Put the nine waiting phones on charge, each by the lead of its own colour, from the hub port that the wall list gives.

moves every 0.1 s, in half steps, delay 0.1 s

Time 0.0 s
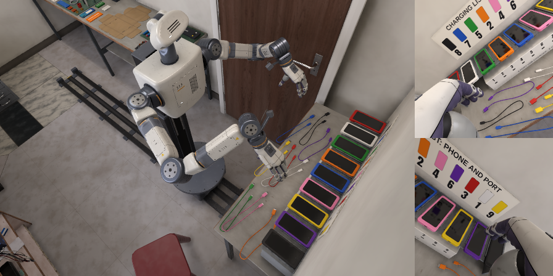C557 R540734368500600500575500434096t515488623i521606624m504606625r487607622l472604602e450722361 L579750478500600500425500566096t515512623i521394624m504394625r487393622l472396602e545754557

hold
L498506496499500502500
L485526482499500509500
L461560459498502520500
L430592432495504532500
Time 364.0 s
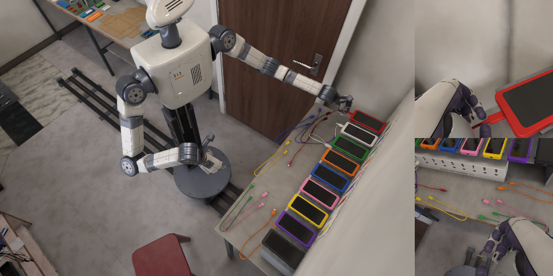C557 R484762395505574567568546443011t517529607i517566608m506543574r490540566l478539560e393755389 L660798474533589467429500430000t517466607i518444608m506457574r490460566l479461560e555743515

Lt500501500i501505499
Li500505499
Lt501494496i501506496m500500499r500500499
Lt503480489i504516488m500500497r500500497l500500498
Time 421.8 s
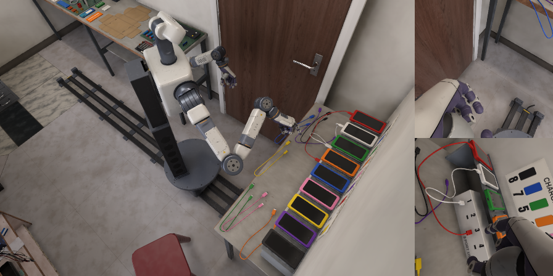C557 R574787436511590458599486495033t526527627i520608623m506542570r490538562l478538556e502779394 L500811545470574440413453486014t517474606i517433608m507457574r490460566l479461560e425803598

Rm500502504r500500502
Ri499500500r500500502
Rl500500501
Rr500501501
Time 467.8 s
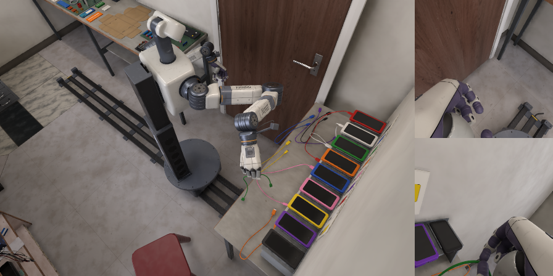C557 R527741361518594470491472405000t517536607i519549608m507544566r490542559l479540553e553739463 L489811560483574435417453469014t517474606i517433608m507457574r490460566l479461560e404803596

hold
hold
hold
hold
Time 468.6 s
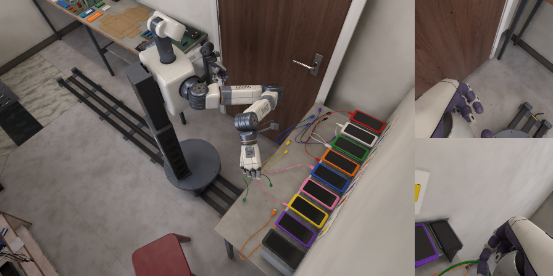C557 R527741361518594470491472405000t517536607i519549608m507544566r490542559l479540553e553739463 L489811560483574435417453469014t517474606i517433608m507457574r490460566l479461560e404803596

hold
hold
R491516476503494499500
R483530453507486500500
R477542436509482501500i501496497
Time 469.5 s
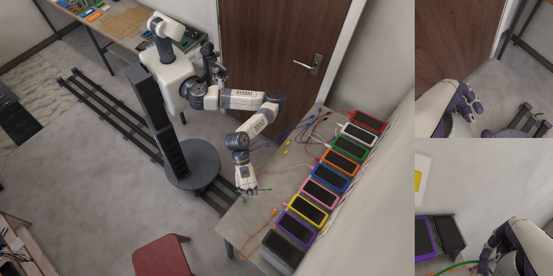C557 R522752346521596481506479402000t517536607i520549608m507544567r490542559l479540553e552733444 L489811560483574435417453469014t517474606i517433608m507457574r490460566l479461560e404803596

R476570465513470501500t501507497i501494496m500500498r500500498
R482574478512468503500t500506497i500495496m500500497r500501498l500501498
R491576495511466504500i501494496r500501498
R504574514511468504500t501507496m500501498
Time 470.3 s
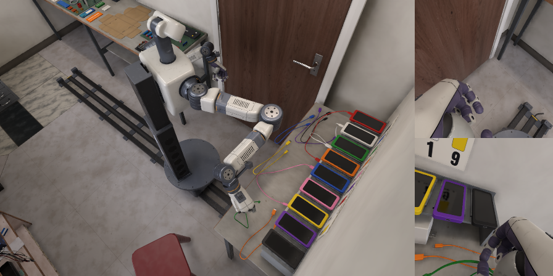C557 R519782345520598506549496413000t517536607i519549608m507545563r490543556l478542551e546732424 L489811560483574435417453469014t517474606i517433608m507457574r490460566l479461560e404803596

R517548531505480503500m500499503r500499502l501499502
R508528518503488502500
hold
R500500500m500500501r500500501l500500501
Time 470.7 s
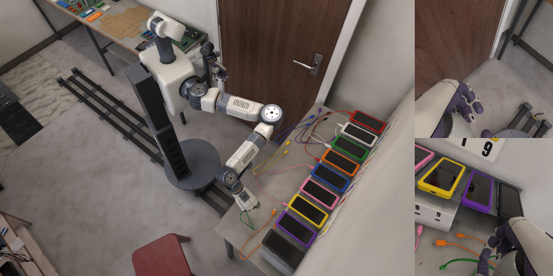C557 R522791351517598512561500420000t517536607i520549608m507544565r490542558l479541553e546733425 L489811560483574435417453469014t517474606i517433608m507457574r490460566l479461560e404803596

hold
hold
hold
hold
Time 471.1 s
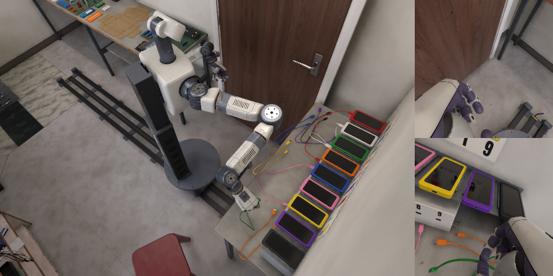C557 R523792351517598513561500421000t517536607i520549608m507544566r490542559l478540554e546733425 L489811560483574435417453469014t517474606i517433608m507457574r490460566l479461560e404803596

hold
hold
hold
hold
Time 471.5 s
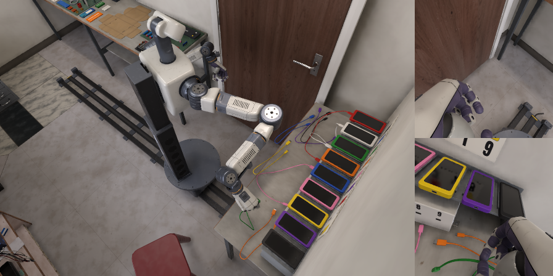C557 R522791351517598513561500420000t517536607i520549608m507544566r490542559l478540554e546733425 L489811560483574435417453469014t517474606i517433608m507457574r490460566l479461560e404803596

hold
hold
hold
hold
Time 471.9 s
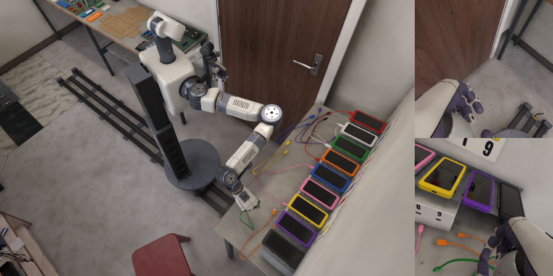C557 R522791351517598513561500420000t517536607i520549608m507544566r490542559l478540554e546733425 L489811560483574435417453469014t517474606i517433608m507457574r490460566l479461560e404803596

R473500480
R445502459
R426502444
R425502441
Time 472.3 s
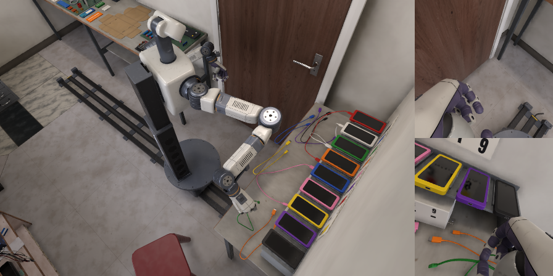C557 R517792347516598513561500420000t517536607i520549608m507544566r490542559l478540554e543733419 L489811560483574435417453469014t517474606i517433608m507457574r490460566l479461560e404803596

R424502443
R424502443
R424502443t501505498
R424502443
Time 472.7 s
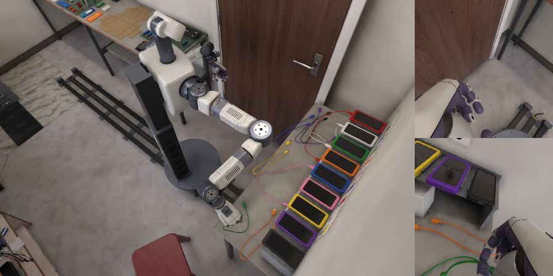C557 R502792335517598513561500421000t517536607i520549608m507544566r490542559l478540554e532733402 L489811560483574435417453469014t517474606i517433608m507457574r490460566l479461560e404803596

R424502443i501495497r500500499
R426500444t501506497m500500499l500501499
R430502449i501494496m500500498r500501498l500501498
R445502459t501507496m500500497r500501498
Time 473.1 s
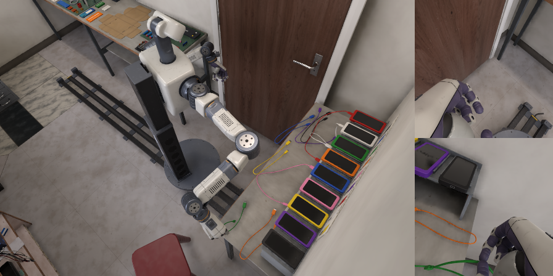C557 R486792323517598513561500421000t518536607i520549608m507544566r490542559l478541554e517731389 L489811560483574435417453469014t517474606i517433608m507457574r490460566l479461560e404803596

R488502493500498500500t501508496i501493495m500501498r500501498
R535500527500496500500t501507497i501494496l500500499
R567502552499494502500t501506497
R575502562499494502500t500504498i500496497
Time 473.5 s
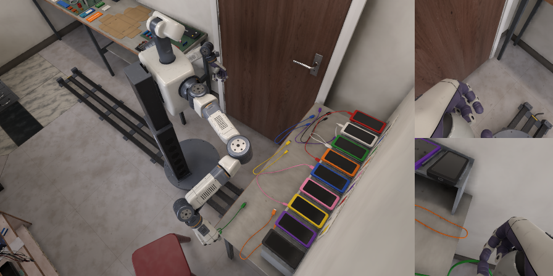C557 R482793320517598514562500421000t517536607i520549608m507545563r490543557l478541552e513731386 L489811560483574435417454469014t517474606i517433608m507457574r490460566l479461560e404803596

R574502563500494500500t500504498m500499502r500499501l501500501
R572502560500494500500r500499502l501499502
R572502560500494500500t501505498i501495497
R575502562500494500500t501506497i501494496r499500500
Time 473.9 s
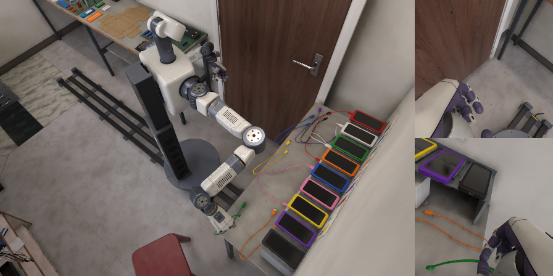C557 R497793333516598513565500424000t517536607i519549608m507544565r490542557l478541552e528732398 L489811560483574435417453469014t517474606i517433608m507457574r490460566l479461560e404803596

R574502563500494500500t501504498i501496497
R573502562503494499500r499500500e550506570
R567502557503494499500m500500501r500500501e544508569
R556502546500494500500
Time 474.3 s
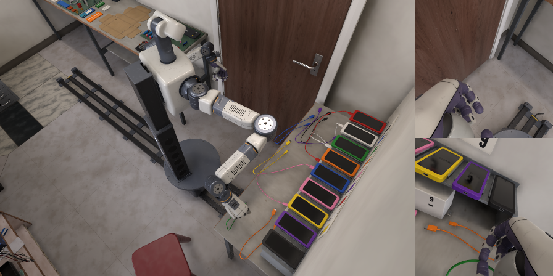C557 R515794348515598514569500427000t517536607i520549608m507544565r489542558l478540553e542733416 L489811560483574435417453469014t517474606i517433608m507457574r490460566l479461560e404803596

R535502527
R513500510l500500501
R500500500503500499500
hold
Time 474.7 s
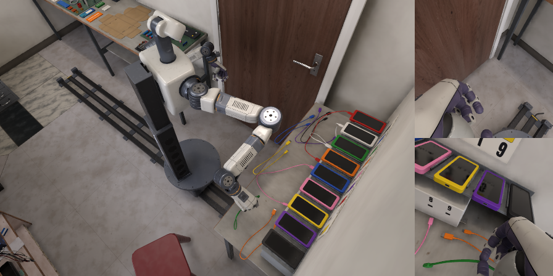C557 R521794353514598514570500429000t517536607i520549608m507544566r490542559l478540553e545733422 L489811560483574435417453469014t517474606i517433608m507457574r490460566l479461560e404803596

Rl501500500
hold
hold
hold
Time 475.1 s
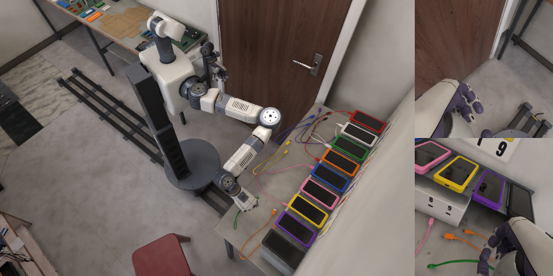C557 R521794353515598515570501429000t517536607i520549608m507544566r490542559l478540554e545733421 L489811560483574435417453469014t517474606i517433608m507457574r490460566l479461560e404803596

hold
hold
hold
hold
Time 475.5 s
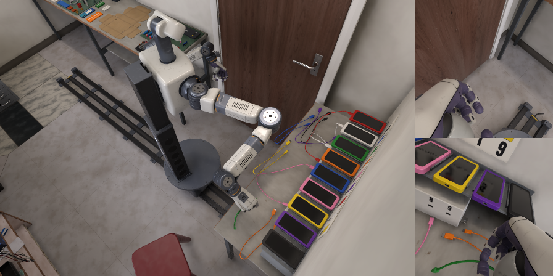C557 R521794353515598515570501429000t517536607i520549608m507544566r490542559l479540554e545733421 L489811560483574435417453469014t517474606i517433608m507457574r490460566l479461560e404803596

hold
hold
hold
hold
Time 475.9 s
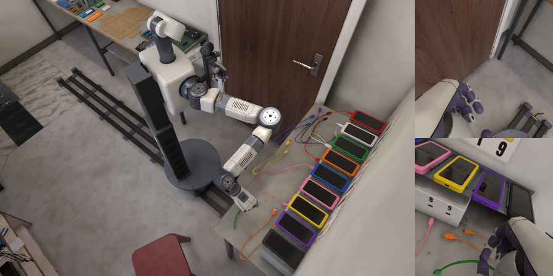C557 R521794353515598515570501429000t517536607i520549608m507544566r490542559l479540554e545733421 L489811560483574435417453469014t517474606i517433608m507457574r490460566l479461560e404803596

hold
hold
R501504498
R504526489498498499500
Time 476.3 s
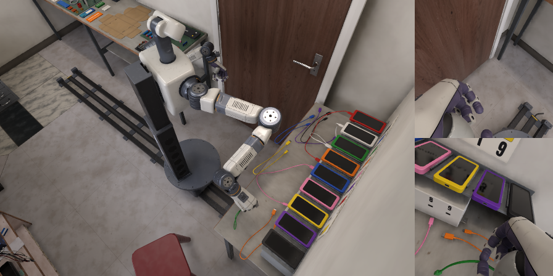C557 R521794353515598515570501429000t517536607i520549608m507544566r490542559l479540554e545733421 L489811560483574435417453469014t517474606i517433608m507457574r490460566l479461560e404803596

R507552479498494499500
R506568473500492500500
R503570471500494500500
R495568472500496500500t501505498i501495497
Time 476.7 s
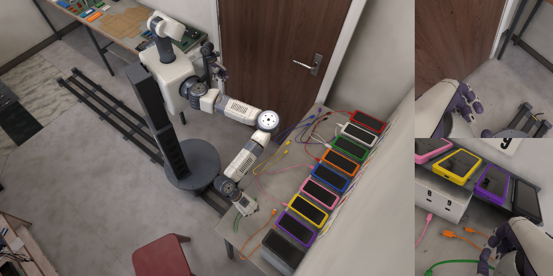C557 R522803349514598515573500431000t517536607i520549608m507544566r490542559l479540554e542734417 L489811560483574435417453469014t517474606i517433608m507457574r490460566l479461560e404803596

R489566471500496500500t501506497i501494496m500500499r500500499l500501499
R483566469499496502500m500501498r500500498l500501498
R480566470499496502500t501507496i501493495
R483566474t500508496m500501498r500501498
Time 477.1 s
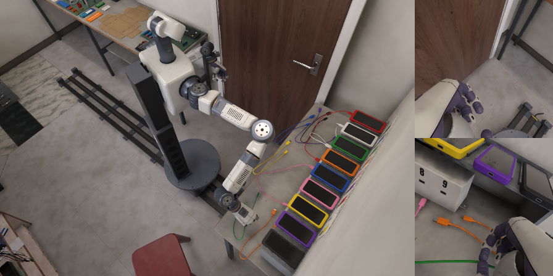C557 R520817343514598516575500434000t518536607i521549608m507544565r490542558l478541553e536735407 L489811560483574435417453469014t517474606i517433608m507457574r490460566l479461560e404803596

R484560479498498499500l500500499e450486446
R489548487e453482453
R494536494r500500499e464486466
R499520497t501507497i501494496m500500499
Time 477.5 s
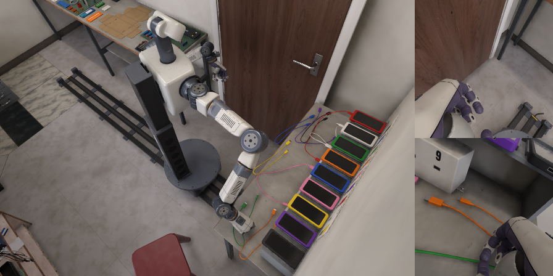C557 R517830339514598516576500435000t517536607i519549608m507545563r490543556l478541551e525733396 L489811560483574435417453469014t517474606i517433608m507457574r490460566l479461560e404803596

Rt501505498i501495497
R500500500t500504498i500496497m500499501r500500501l501500501
Rt500504498m500499503r500499502l501500502
hold
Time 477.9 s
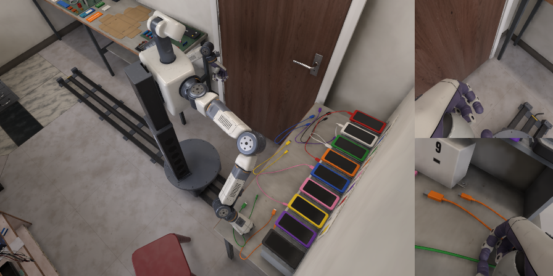C557 R517832338514598516576500435000t517536607i519549608m507545563r490543556l478541551e523733394 L489811560483574435417453469014t517474606i517433608m507457574r490460566l479461560e404803596

Rm499500502r500499502
Rl500499501
Rm500500501
Rt501503498i501497498m500500502r500500501
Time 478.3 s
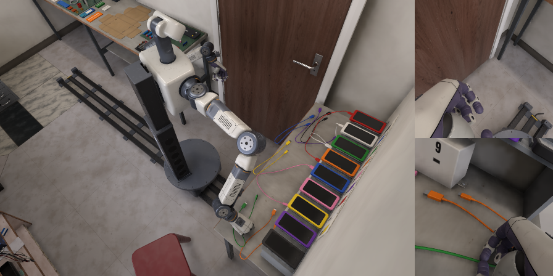C557 R516832338514598516576500435000t517536607i519549608m506544566r490542559l478541553e523733394 L489811560483574435417453469014t517474606i517433608m507457574r490460566l479461560e404803596

Rt501498499i500505499m500499503r500500502l501500502
Rt500492499i498514500m500499505r500499505l500500502
Rt500490500i498517500m500501504r500500504l500499505
Rm500501504r500501503l500499504
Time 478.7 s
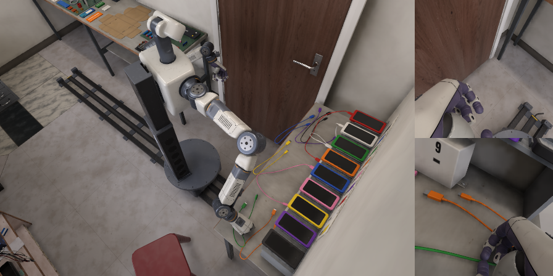C557 R516832338514598516576500435004t517532606i519558607m506543570r490541562l478540556e523733394 L489811560483574435417453469014t517474606i517433608m507457574r490460566l479461560e404803596

Ri499506500m500500502r500500502l501499503
Rm500499503
hold
Rr500499501
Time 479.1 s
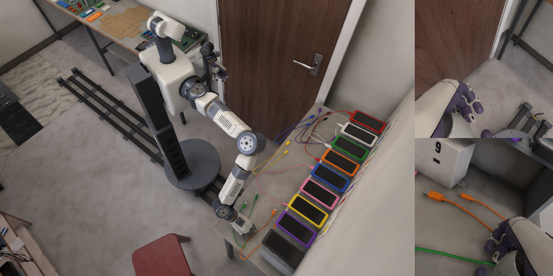C557 R517832338514598516576500435014t517527606i517567607m506544573r490541565l479539559e523733394 L489811560483574435417453469014t517474606i517433608m507457574r490460566l479461560e404803596

hold
Re497494494
hold
R499496502
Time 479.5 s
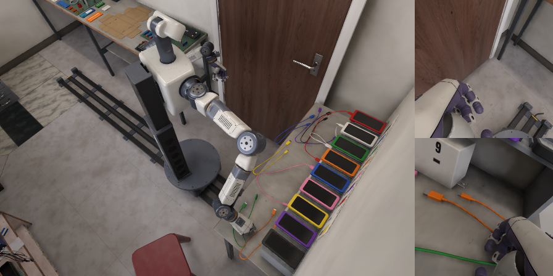C557 R517832338514598516576500435014t517527606i517567608m506543574r490540566l479539559e523732393 L489811560483574435417453469014t517474606i517433608m507457574r490460566l479461560e404803596

R497484501
R499472502
R499460502
R498452503
